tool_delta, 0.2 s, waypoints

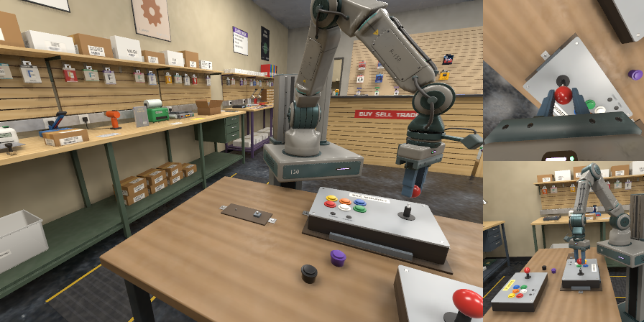R 432 251 503, 1 100 0, -89 1 -45, 33. Base. Camera 391, -1 31 95, 100 2 0

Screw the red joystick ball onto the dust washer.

R500500505499500502494 B500500501
